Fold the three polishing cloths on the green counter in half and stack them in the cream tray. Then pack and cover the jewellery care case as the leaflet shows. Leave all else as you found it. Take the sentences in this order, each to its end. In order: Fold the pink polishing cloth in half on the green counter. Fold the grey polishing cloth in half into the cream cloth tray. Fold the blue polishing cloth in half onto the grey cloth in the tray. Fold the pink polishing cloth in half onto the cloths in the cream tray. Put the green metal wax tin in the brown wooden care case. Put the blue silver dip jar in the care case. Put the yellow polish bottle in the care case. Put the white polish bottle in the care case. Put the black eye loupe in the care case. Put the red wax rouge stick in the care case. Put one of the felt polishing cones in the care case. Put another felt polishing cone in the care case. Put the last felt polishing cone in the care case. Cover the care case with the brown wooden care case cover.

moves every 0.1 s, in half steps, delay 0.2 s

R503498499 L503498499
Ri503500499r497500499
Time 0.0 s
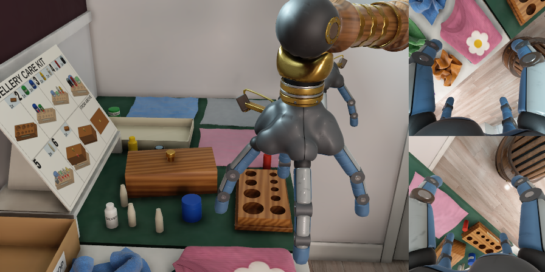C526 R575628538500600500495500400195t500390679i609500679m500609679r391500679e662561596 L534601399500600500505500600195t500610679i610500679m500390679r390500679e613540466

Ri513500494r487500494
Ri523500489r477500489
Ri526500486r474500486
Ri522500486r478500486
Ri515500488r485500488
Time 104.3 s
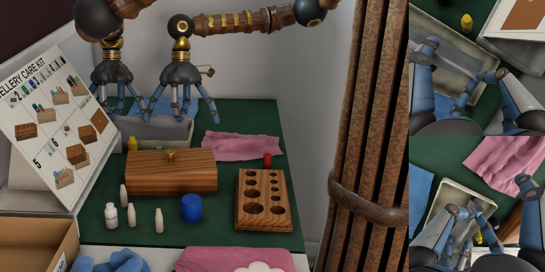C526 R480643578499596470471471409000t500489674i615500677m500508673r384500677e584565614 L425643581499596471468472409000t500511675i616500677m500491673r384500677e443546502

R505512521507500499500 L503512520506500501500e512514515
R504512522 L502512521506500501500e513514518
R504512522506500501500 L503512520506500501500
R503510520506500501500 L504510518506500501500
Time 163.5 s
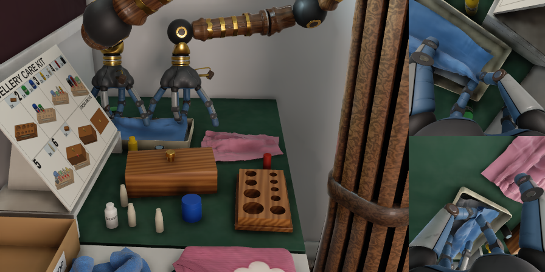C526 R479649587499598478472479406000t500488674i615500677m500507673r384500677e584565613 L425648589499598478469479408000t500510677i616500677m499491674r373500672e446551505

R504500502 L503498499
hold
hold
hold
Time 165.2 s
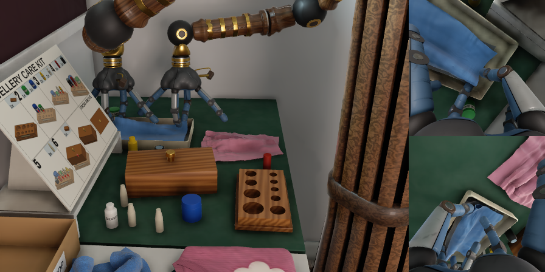C526 R479650591499599483472483406028t500476679i646500657m500523679r354500658e583565613 L425650591499598482468483407024t500522679i643500660m500478679r360500663e447552505

Li504500496
Lr496500496
hold
R504498500
R504496502 L503496504
R503490506503500499500 L503494508503498499500
R505482512e493486510 L503488515504498500500
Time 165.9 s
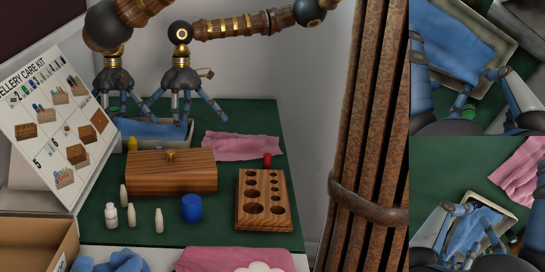C526 R480650591499599483472483406028t500476679i646500657m500523679r354500658e583565613 L425650591499598482468483407024t500522679i643500660m500478679r358500661e447552505

R506474514504502500500e497484514 L502482521504500500500r495500496
R507466517504502500500 L506474528504502500500
R511464517505502498500 L508468529505502498500
R515466510505502498500 L509466522505504498500r499500499
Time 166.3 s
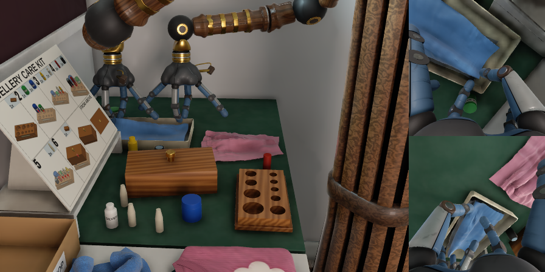C526 R480646594499599486471486405028t500476679i646500657m500523679r354500658e584563615 L425648595499599485468486406024t500522679i643500660m500478679r356500659e447551506

R518468500504502500500 L511468514504504500500
R525470495504502500500 L520468510504504500500e493488501
R533470492 L528466508504504500500
R540472492503500499500 L533466506504506500500
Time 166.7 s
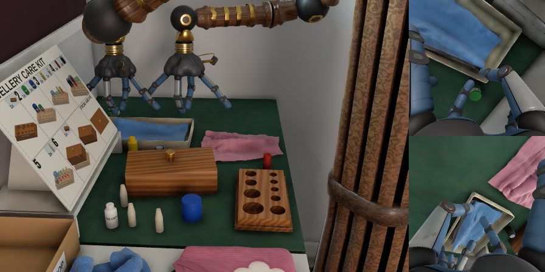C526 R483639595499599489469490405028t500476679i646500657m500523679r354500658e586562618 L427641600500599489466489407024t500522679i643500660m500478679r354500657e446550507

R544476493503500499500 L540468505503506499500
R545482492503502499500 L543472504503506499500
R545486492503502499500 L544478502503506499500
R543490491504500497500 L541484499503506499500
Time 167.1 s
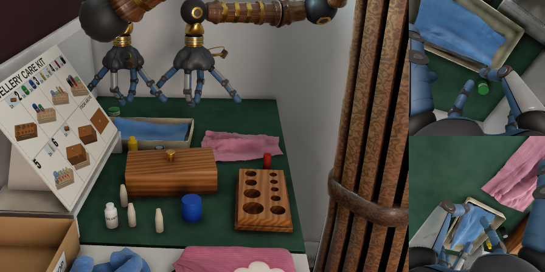C526 R491633594499600492469492405028t500476679i646500657m500523679r354500658e594565621 L434634602499600492462492408024t500522679i643500660m500478679r354500657e445548505

R541494490e520504508 L539490498503506499500
R539496491501502498500 L539494495501506498500
R539498491503502499500 L540496496501506498500e501502498
R541498490 L542496497503506499500
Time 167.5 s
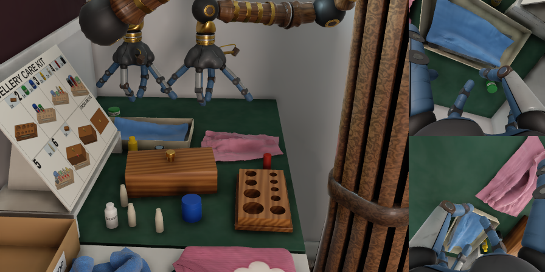C526 R500632592499600494468494405028t500476679i646500657m500523679r354500658e601567623 L442631602499600494458494410024t500522679i643500660m500478679r354500657e445550502

R544498489503500499500 L543494495503506499500
R542498488503502499500 L543494495503506499500
R542498488 L544496493503508499500
R542498488501502498500 L545498492501508498500
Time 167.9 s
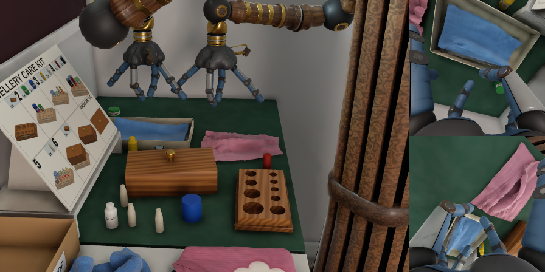C526 R509631590499600496467496406028t500476679i646500657m500523679r354500658e608570623 L451631601499600496453496412024t500522679i643500660m500478679r354500657e445551500

R542498488503502499500 L544498493501506498500
R540500487 L539498493503506499500
R535500489501500498500 L536498492
R524498492 L528498494500504500500
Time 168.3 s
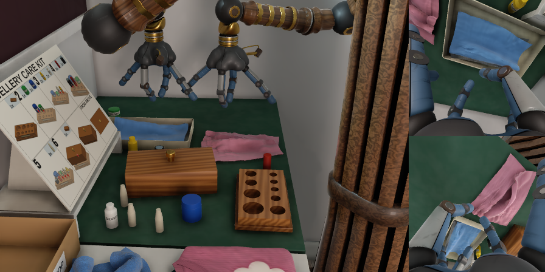C526 R518631587499600498465497406028t500476679i646500657m500523679r354500658e616574622 L460631600500600498449498414024t500522679i643500660m500478679r354500657e447553498

R513498496501502498500 L517498498
R508500497 L507498499
hold
L503498499
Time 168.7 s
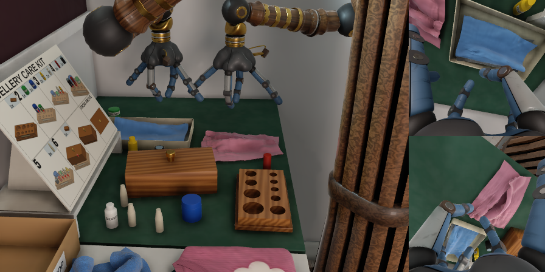C526 R522631586500600498464498407028t500476679i646500657m500523679r354500658e619575621 L465630599500600498447498416024t500522679i643500660m500478679r354500657e447555498

hold
Rt500503500m500498500 Lt500497500i503500497m500503500
R505498498t500505500m500496500 L499498497t500495500m500505500
R510498498t500505500m500495500 L493498496500498500500t500495500m500505500
R515500497t500505500m500495500 L484498492500496500500t500498500e494492499
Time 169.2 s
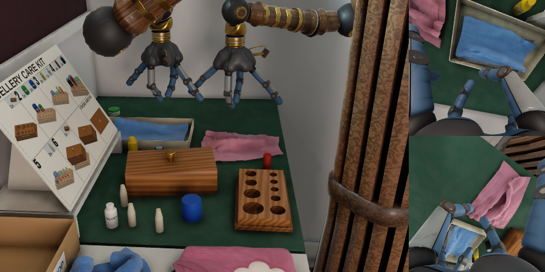C526 R522631586500600498464498407026t500477679i646500657m500523679r354500658e619575621 L465630599500600498447498416021t500520679i643500660m500479679r354500657e447555498

R522500493502500501500t500505500m500495500 L476500490498496499500t500495497i502500498m500508496r502500502
R525500490t500502499m500498499 L471500487497494501500t500498500i504500497m500503500r501500500
R528502490t500507496i497500503m500489494r503500503 L466502487497492501500t500494497i503500498m500508496r502500501
R530502491t500502499i500500501m500497499r499500500 L466504487497492501500t500490494i499500501m500515491r504500504
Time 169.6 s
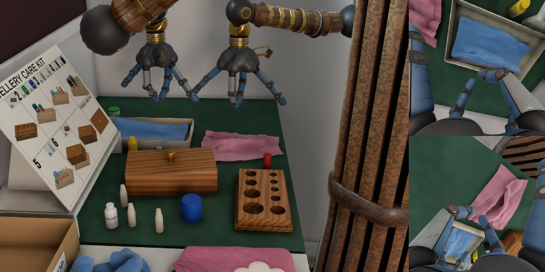C526 R525631585500600499464499407014t500484679i646500657m500517679r354500658e622576621 L460631597500600497449498414009t500515678i642500661m500486678r354500658e446554496

R529502492503500499500t500508497i496500503m500490495r504500503 L466504487497494501500t500501501i502500498m500498501r495500496
R527504491t500511494i492500506m500485491r506500505 L466504487497494501500r495500496
R528504490500502500500t500514491m500480486r509500508 L464506486497492501500r496500496
R528504490t500495503i504500497m500507504r494500494 L466506487499492502500i503500497
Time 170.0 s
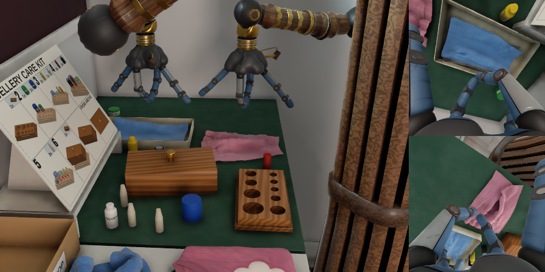C526 R531632583500600500464500407004t500488677i644500659m500511676r355500659e627577621 L453632595500600495453496412000t500509675i643500660m500493674r358500662e446553494

R528504490t500495503i503500498m500506504r493500494 L468506488499494502500r498500498
R530506491i498500501r497500497 L468508488497494501500r495500496e495490502
R530506491t500496502i504500497m500505503r495500496 L464510486496494503500i504500496
R528508490501502498500m500503502 L463512485496492503500i504500496r498500498
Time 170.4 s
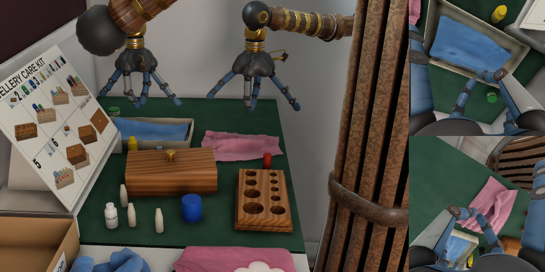C526 R536633581499600500464500407002t500489677i642500661m500510676r359500661e632579620 L445634592500600494458495409009t500514679i643500660m500485678r358500661e445553492

R526508489 L465516484497492501500
R526508489 L465518484499492502500i504500496
R528508490 L466518487499494502500i503500497
R527510491 L470518489497494501500
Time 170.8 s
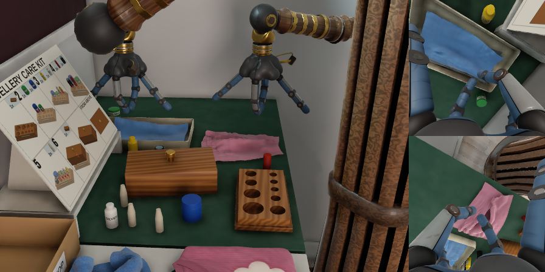C526 R542635579500600501463500407009t500485679i646500658m500514678r354500657e637579619 L437637589500600491463492407009t500514679i643500660m500485679r354500657e445552492

R525512490500502500500 L475520492
R525512490 L484522496501498503500
R525514490 L490524502i503500497
R524516492 L495526513504500502500
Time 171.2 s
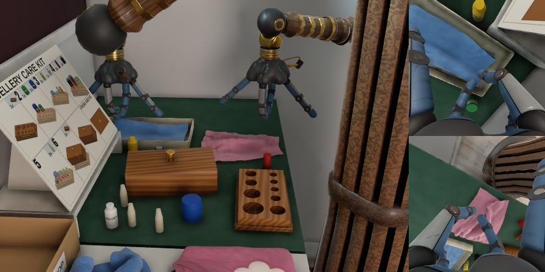C526 R548638577500600501462501408010t500485679i646500657m500515679r353500657e642579619 L429643586500599490467491406009t500514679i642500661m500485679r354500657e445552492

R522518493 L499526524506500501500
R517518493 L502524526507500499500i503500497
R514516494 L503520520507500499500e506506514
R510510494 L503514513506500501500i503500497e503502508
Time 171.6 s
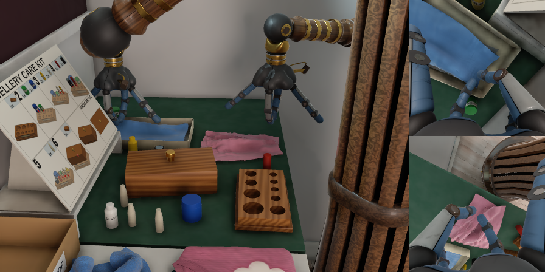C526 R552642575500600501462501408010t500485679i646500657m500515679r353500657e646579619 L427649590500600493468493406009t500514679i641500662m500485679r354500657e447555494

R506506497 L503506506i503500497
L504500502i503500497
L504498502502500501500i503500497
Li503500497
